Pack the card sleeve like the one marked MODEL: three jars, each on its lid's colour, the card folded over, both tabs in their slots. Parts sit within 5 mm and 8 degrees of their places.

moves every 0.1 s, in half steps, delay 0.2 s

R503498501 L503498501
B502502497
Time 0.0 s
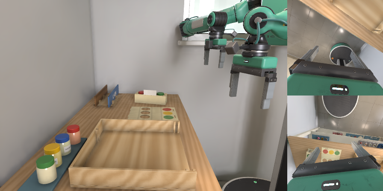C516 R588529499500600499528499404110e574480591 L575542389500600500472500596110e657497343

B506509490
B512518480
R499500496 B519526470
B525534461
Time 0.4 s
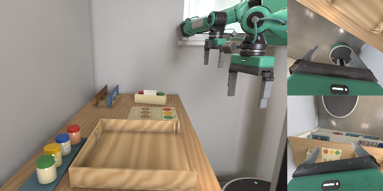C516 R587529499500600499525499403110e576480591 L571541389500600500475500597110e651497340

B530541453
B535546447
B539550442
B540552438
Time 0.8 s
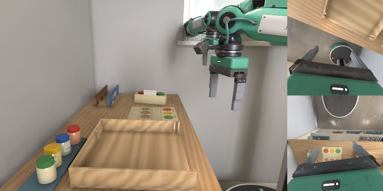C516 R582529494500600499514499401110e581480588 L554542387500600500486500599110e632497331

B541553436
B542554436
B541552439
B538549442
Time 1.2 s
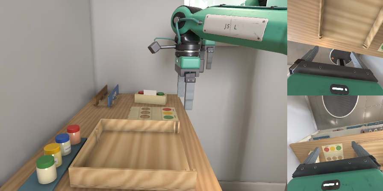C516 R573529488500600499495499400110e589480581 L526542388500600500505500600110e593497320

B534545447
B530540453
B525533461
L505496504 B519526470
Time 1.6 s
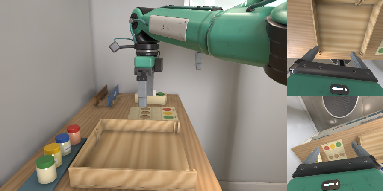C516 R564529484500600500479500402110e596480573 L500542394500600500522500598110e554497315

B512518480
B505508491
hold
hold
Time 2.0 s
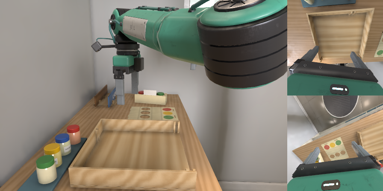C516 R560529483500600499471500404110e599480569 L489542398500600500529500596110e533497315

hold
hold
hold
hold
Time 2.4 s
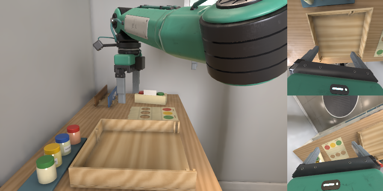C516 R561529484500600499471499404110e599480568 L490541399500600500529500596110e533497315

hold
hold
hold
hold
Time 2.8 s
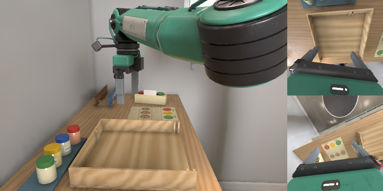C516 R560529484500600499471499404110e599480568 L489541398500600500529500596110e533497315

R502504499 L502504499
R502516499e500518500 L502516499e498518504
R503530501e500534500 L503530501e498534504
R503544501e500544500 L503542501e498544504
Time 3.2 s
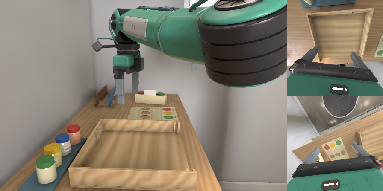C516 R560530484500600499471499404110e599480568 L489542398500600500529500596110e533497315

R502552499e502548499 L501550502e501548504
R502548499e499544498 L502548499e501546504
R503540501e500540500 L503540501e499542503
R503536501e500538500 L503536501e497538502
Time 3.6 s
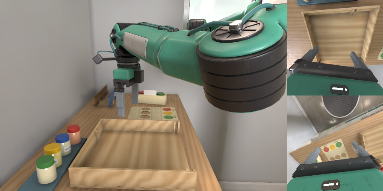C516 R560541484500600499471499404110e599491568 L489554398500600500529500596110e533508315

R503536501e499540498 L503536501e498540504
R502538499e499540498 L502538499e499542503
R502536499e497538499 L502536499e498540504
R502538499e498540501 L503536501e497540502
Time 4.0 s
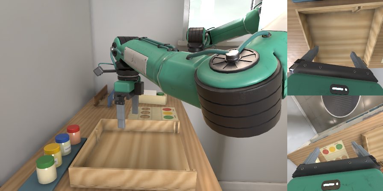C516 R560549484500600499471499404110e599497568 L489561398500600500529500596110e533514315

R503536501e498542501 L503534501e497542502
R503528501e498538501 L503528501e497540502
R503514501 L502514499
R502502499
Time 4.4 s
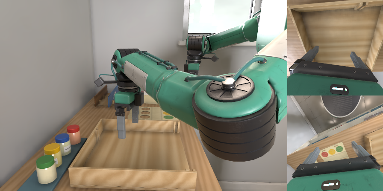C516 R560557484500600499471499404110e599506568 L489569398500600500529500596110e533523315

hold
hold
hold
R479498526500516500494 L478498510501508502496
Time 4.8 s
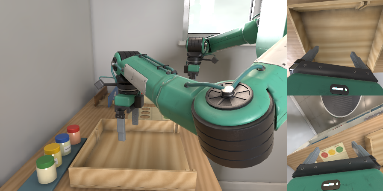C516 R560558484500600499471499404110e599508568 L489570398500600500529500596110e533526315

R457498551500532500488 L450498522503516505489
R445496566500538500500 L427496532506522508500
R442496568500538500494 L418496536506526508493
R440496569501538502500 L414494536507528510500
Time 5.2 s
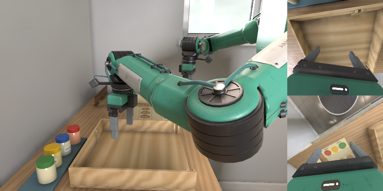C516 R552558492500600499454499411098e602507571 L480570402497600503539499592099e529525320

R440496569501540502493 L412496537507526510494
R441494571501540502500 L412496537505526511500
R440494569500538500494 L412494537505528511493
R442496568500538500500 L412494537507528510500
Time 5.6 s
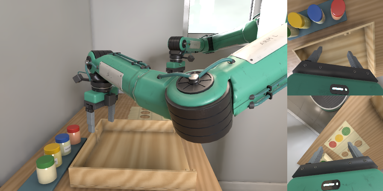C516 R541557505500600499433500426085e605505572 L463570409493599507554498584086e524524329

R439494567501538502494 L414494536507526510496
R440494569501538502500 L426494530505522511500
R446494563501536502500 L443494523504518509500e482480548
R468496538501522502500 L469496511503510505500
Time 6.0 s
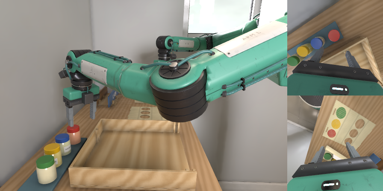C516 R525556522500600499413500451073e604504573 L443569418488598513571499570075e518520345

R491498511
L503498498501500502500
L503498498
R502498499
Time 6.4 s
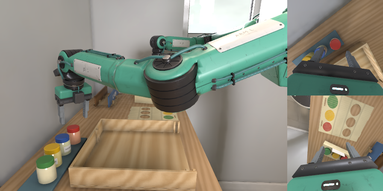C516 R521556527500600499408499460073e603504572 L438569419486598515574500567075e516518348

hold
R488498515500510500500 L499508503
R465496541500524500500 L494526506
R445494561500534500500 L491544508
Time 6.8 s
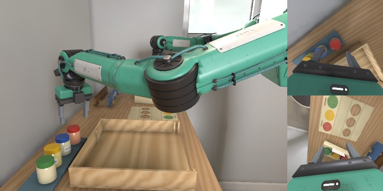C516 R521556528500600499408499460073e603504572 L438569420486598515574500567075e516518348

R438494568500538500500 L488554511
R440494569503540501500 L489552509
R442494568503538501500 L494542506
R444494564501538502500 L499528503
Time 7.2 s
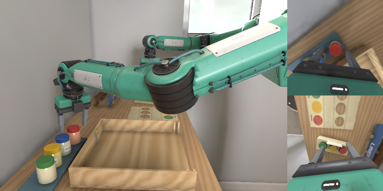C516 R509555541500600499401500485073e599503570 L436579422487598515574500567075e517521353

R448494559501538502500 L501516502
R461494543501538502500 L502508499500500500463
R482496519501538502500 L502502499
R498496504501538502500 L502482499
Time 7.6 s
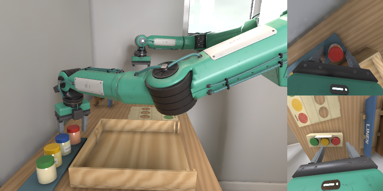C516 R496554555500600499401500517073e589502565 L435585423486598515574500567072e517523357

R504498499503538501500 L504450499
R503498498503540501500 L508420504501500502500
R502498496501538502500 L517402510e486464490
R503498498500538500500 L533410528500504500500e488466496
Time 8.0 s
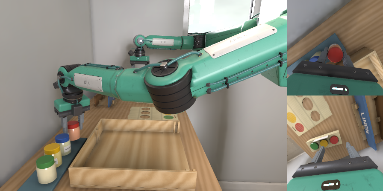C516 R495554556500600500409500541073e589502564 L435579423486598515574500567048e517522356

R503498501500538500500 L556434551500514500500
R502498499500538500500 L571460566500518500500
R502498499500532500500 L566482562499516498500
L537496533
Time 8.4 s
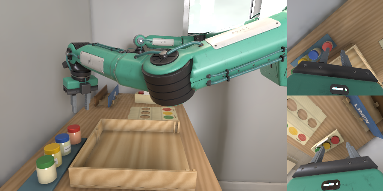C516 R495554556500600500424500565073e589503564 L444562431486598516578501562038e515516353

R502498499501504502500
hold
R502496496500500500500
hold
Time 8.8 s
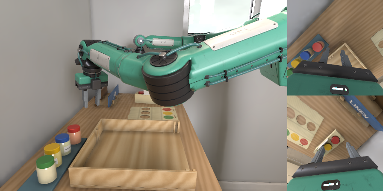C516 R495554556499600500432500573073e589503564 L450561438488598516582500558038e515517355

L502498499500500500511
R502498499500510500500 L494502487
R502498499500524500500 L480510467500498500522
R503498498501534502500 L466520446
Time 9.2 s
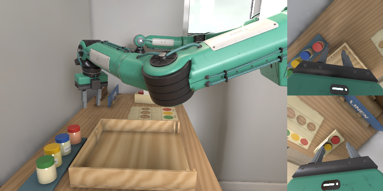C516 R495554556500600500433500574073e589503564 L450561438488598516582500558049e515517355

R502498496501538502500 L454526432501498502509
R502496496500538500500 L455524434501498502500
R502496496500536500500 L464518447
R502498499500526500500 L479512466500498500500
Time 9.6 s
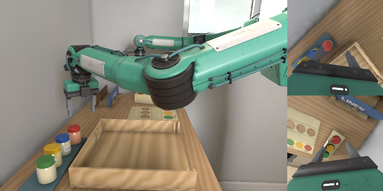C516 R495554556499600500453500588073e589503564 L442566426488598516581500559075e516518352

R503498501500512500500
hold
hold
hold
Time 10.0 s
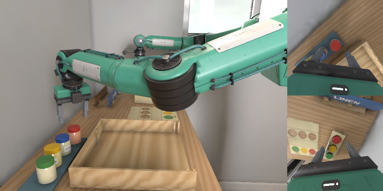C516 R496554556500600500468500595073e589504564 L438568420488598517580500560075e516518350

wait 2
R502496496 L503496498
L505496497
hold
R503496498
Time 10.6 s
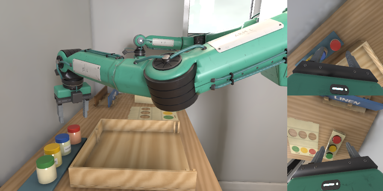C516 R495554556500600500467500595073e589504564 L438568420488598516580500560075e516518350

hold
L500502500
L499520503
L497538507
L496552508
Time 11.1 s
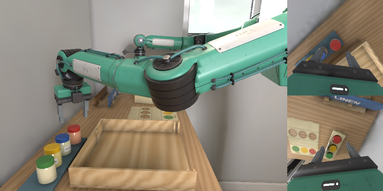C516 R496554556500600500467500595073e589504564 L438569420487598516580500560075e516518350

L494552509
L497546507
L498536504
L499522503
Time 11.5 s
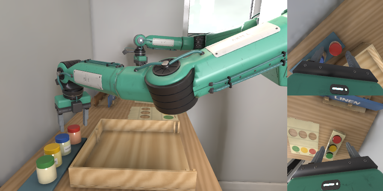C516 R496554556500600500467500595073e589504564 L436580422488598516580500560075e517522355

L500510500
hold
hold
L502498499501500502463
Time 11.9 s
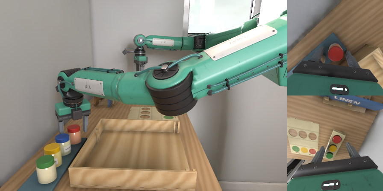C516 R496554556500600500467500595073e589504564 L436585423488598516580500560075e517523357

hold
hold
hold
R502498499500504500500 L503490498
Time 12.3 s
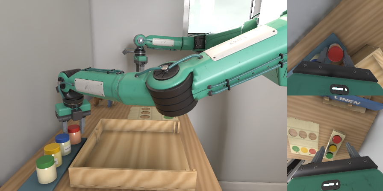C516 R496554556500600500467500595073e589504564 L436585423487598517580500560047e518523357

R502498499500518500500 L503462498e488480501
R503498498500530500500 L504432502
R503496498501536502500 L513408508
R503496498501538502500 L526404521
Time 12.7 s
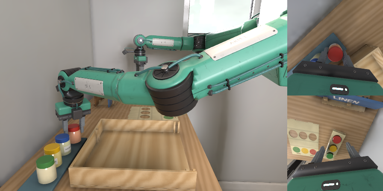C516 R495554556500600500476500597073e589504564 L436580423487598517580501560047e516520355

R503498498500538500500 L547418541502508499500
R503498498500536500500 L565446560501516497500
R502498499500536500500 L577474571499518498500
R502498499500538500500 L580490576500516500500e501508526
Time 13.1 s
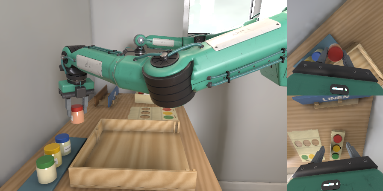C516 R496554555500600500503500600073e589505564 L443563430488598518582500557047e515517353

R503498498502538499500 L583498577500516500500e502510528
R503498498502536499500 L583498577500516500500e502510535
R502498496501536502500 L582498575500516500500
R501496497501536502500 L580498576502516499500
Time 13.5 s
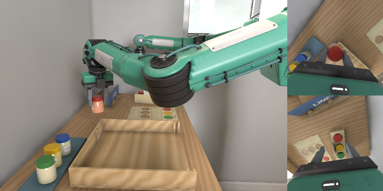C516 R496554556500600500528500596073e589505563 L457561444490598518588500548047e515518356

R502496499500538500500 L580498576502516499500
R501496497500538500500 L582498575500516500500
R503498498500536500500 L581498574500516500500
R503498498501536502500 L581498574500516500500
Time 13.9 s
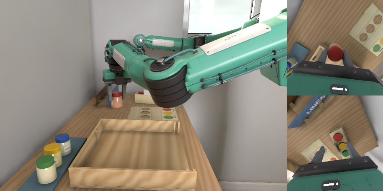C516 R496554555500600500553500585073e589506563 L474561461492598520593500537047e516521365

R503496498501536502500 L580496576500516500500
R502496496500536500500 L580496576502516499500e509500564
R502498496500538500500 L581498574502516499500
R502498496500538500500 L581498574500516500500
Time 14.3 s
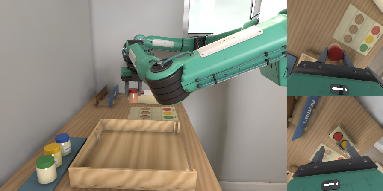C516 R496554555500600500576500565073e589507563 L494561480495598520597500524047e518523380

R502496496500536500500 L581498574500516500500
R503496498500536500500 L579496575500516500500
R502498496500538500500 L581496574502516499500
R501498497503536501500 L581498574503516501500
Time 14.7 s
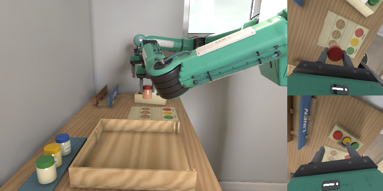C516 R496554555500600500591500541073e589508562 L511561496498598520599500512047e522523395

R501496497503536501500 L580506572501516502500
R502496496500536500500 L576518570500516500500
R502496496500536500500 L562542557500514500500e536506558
R501496497500534500500 L544560540e533514538
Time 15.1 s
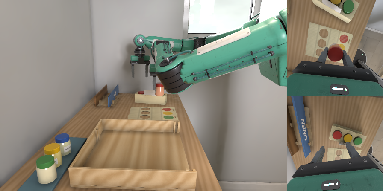C516 R496554555500600500599500515073e589509562 L528562513500598521600500500047e530523410

R501496497500520500500 L525566519502504499500
R502498496 L511556505502502499500
L504530499
L503508498
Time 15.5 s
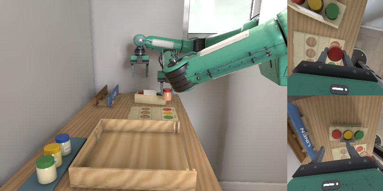C516 R496554555500600500600500495073e588509562 L536575521502598521600500494047e535528415

hold
hold
hold
hold
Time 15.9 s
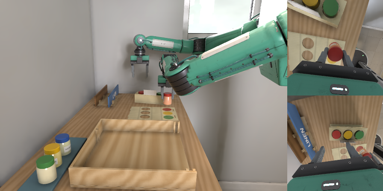C516 R496554555500600500600500496073e589509562 L536578521501598521600500494047e536528415

L499496496
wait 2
L501498497
L501514494
L503530493
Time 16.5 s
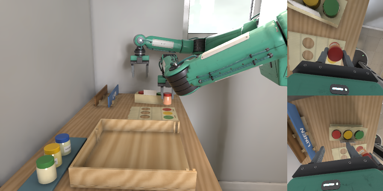C516 R496554555500600500600500496073e589509562 L536578521501598521600500494047e536528415

L503532493
L502524496
L501516497
L503510498
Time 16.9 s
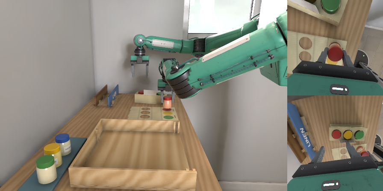C516 R496554555500600500600500496073e589509562 L536584520502598521600500494047e537531414

L502504496
L501502497500500500528
L501500497
hold
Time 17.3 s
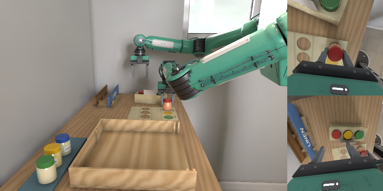C516 R496554555500600500600500496073e589509562 L536586520501598521600500494059e538532414

hold
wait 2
L501466497
L499434496
L493412486
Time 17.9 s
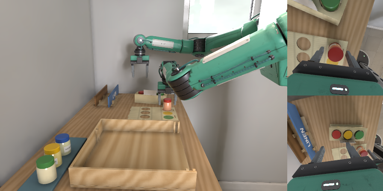C516 R496554555500600500600500496073e588509562 L536586520502598521600500494075e537531414

L483410471498500501500
L462434446e460472462
L443470423496500501500e456484438
L431490409
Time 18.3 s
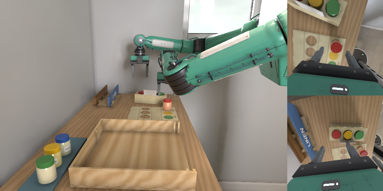C516 R496554555500600500600500496073e588509562 L534570517501598521600500495075e533526412

L431496409497500499500
L433498410496500501500
L435500411496500501500
L434500409496500501500
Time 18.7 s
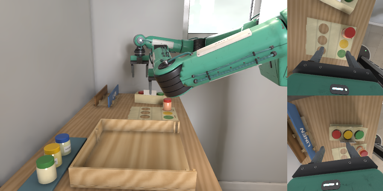C516 R496554555500600500600500496073e588509562 L520566500501598519600500495075e524525396

L434500409496500501500
L433498410496500501500
L433498410494500499500
L433498410e486482437
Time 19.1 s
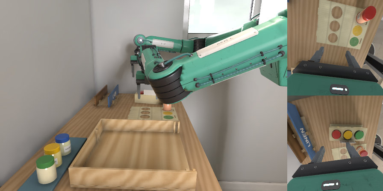C516 R496554555500600500600500496073e589509562 L506567481500599515600501495075e519525380

L433500410496500501500
L433498408
L434500409496500501500
L433500410496500501500
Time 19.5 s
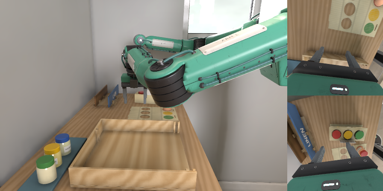C516 R496554555500600500600500496073e589509562 L489567460501599512600500495075e516521362

L433498410496500501500
L434498409496500501500
L434498409496500501500
L434498412496500501500
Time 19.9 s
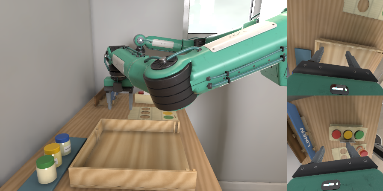C516 R496554555500600500600500496073e589509562 L476567443500600509600500494075e516519353

L434498412e497478471
L433498410497500502500
L433498410497500502500
L434500412496500501500
